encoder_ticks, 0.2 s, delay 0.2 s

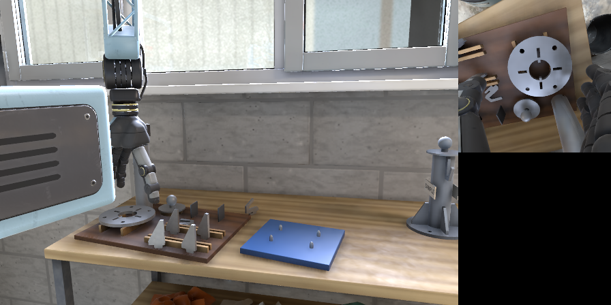R joints -25 46 15 108 -21 29 -32, 568 376 104, -1 1 -100, 7 100 0, 152, tips 0 -89 176, 30 87 178, 0 86 178, -30 86 178. Torso joints 541. Camera 28 -321 340, 79 58 -18, 59 -81 -2
1769,2572,2218,3275,1808,2379,1681,152,0,-89,176,30,87,178,0,86,178,-30,86,178,541

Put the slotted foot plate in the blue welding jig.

1761,2580,2216,3269,1807,2372,1687,152,0,-89,175,30,87,178,0,87,178,-30,87,178,541
